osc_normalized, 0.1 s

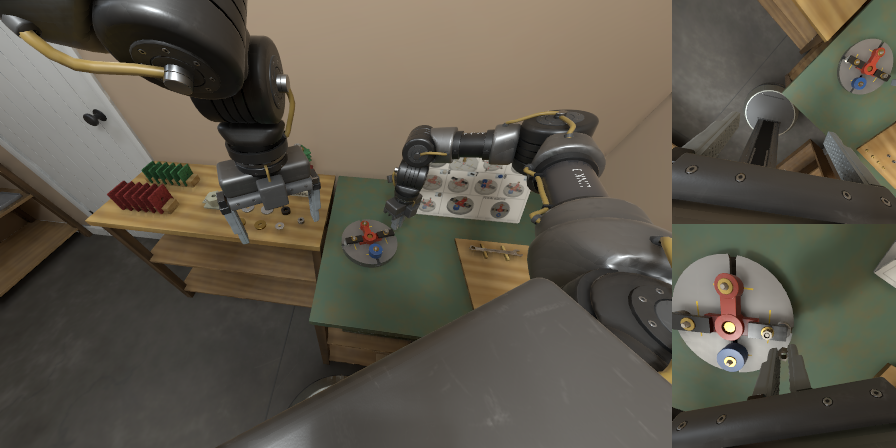R 492 -417 98, -1 0 -100, 17 -99 0, 12. L 384 -45 389, 0 0 -100, 0 -100 0, 110. Base. Camera 121 -31 671, 60 -26 -76, -40 -92 0

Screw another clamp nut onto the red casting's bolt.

[0.093, 0.081, 0.000, 0.006, 0.000, 0.116, 1.00, 0.000, 0.000, 0.000, 0.000, 0.000, 0.000, -1.00, 0.000, 0.000, 0.000]
